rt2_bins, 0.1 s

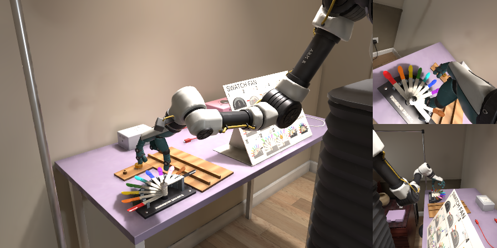R 452 -458 100, -1 -5 -100, 37 -93 4, 69, tips 15 6 124, 23 91 125, 6 87 125, -10 41 66, -21 39 60. Base. Camera 858 232 508, -57 -75 -34, -79 61 -1

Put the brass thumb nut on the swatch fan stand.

0 125 106 124 129 132 128 129 128 132 128 127 126 128 128 124 128 128 128 128 128 128 128 128 128 128
